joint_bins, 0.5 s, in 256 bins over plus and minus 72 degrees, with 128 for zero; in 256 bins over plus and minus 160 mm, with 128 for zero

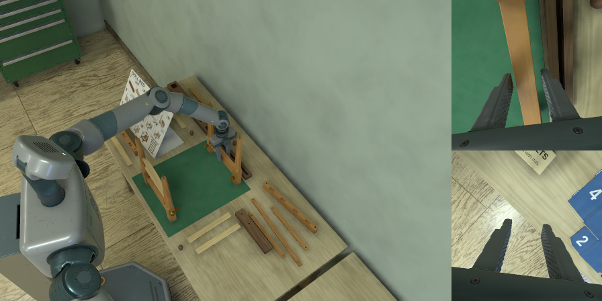R joints 51 61 -49 63 -108 86 -58, 599 -661 971, 0 0 -100, 81 -59 0, 46. L joints 78 38 -121 51 -65 51 -67, 707 439 850, 3 -10 -99, 96 30 0, 44. Torso joints 874. Base. Camera 355 -666 2448, 19 57 -80, 96 -29 2

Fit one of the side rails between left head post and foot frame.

128 128 128 128 128 128 128 91 134 132 126 136 126 129 132 87 128 128 128 128
